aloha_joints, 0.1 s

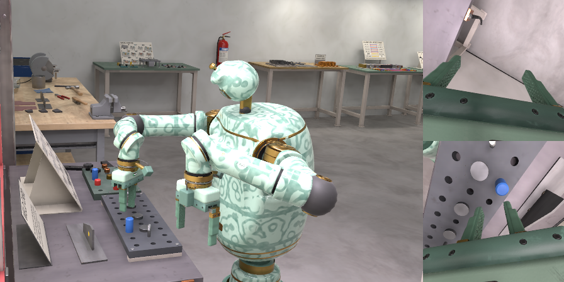R joints 98 16 -85 97 -130 115 -91, 464 -18 109, 0 0 -100, 72 69 1, 36. L joints 113 81 -84 118 150 -134 107, 390 400 196, -1 0 -100, -34 94 0, 110. Torso joints 277. Base. Camera 819 1518 728, -37 -90 -25, -93 36 6
[1.965, 1.422, -1.473, 2.055, 2.616, -2.330, 1.871, 1.00, 1.709, 0.278, -1.488, 1.697, -2.271, 2.015, -1.589, 0.33, 0.277, 0.000, 0.000, 0.000]

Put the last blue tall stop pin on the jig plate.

[1.968, 1.422, -1.472, 2.055, 2.620, -2.334, 1.874, 1.00, 1.723, 0.452, -1.488, 1.803, -2.246, 2.021, -1.633, 0.33, 0.276, 0.000, 0.000, 0.000]
